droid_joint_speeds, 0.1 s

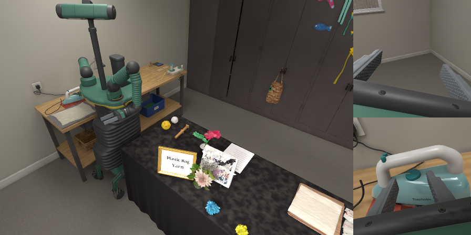R joints 115 84 -1 137 -32 -107 159, 28 -566 179, 12 -94 -31, -99 -12 0, 54. L joints 97 43 4 141 69 80 -21, 296 369 383, 95 -30 -11, -32 -89 -31, 110. Torso joints 775. Base. Camera 909 1544 1266, -64 -52 -57, -64 77 1

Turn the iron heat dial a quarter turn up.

[-0.01, -0.01, -0.03, -0.04, -0.04, 0.04, 0.03, 0.51, 0.00, 0.00, 0.00, 0.00, 0.00, 0.00, 0.00, 0.00, 0.000, 0.000, 0.000, 0.00]
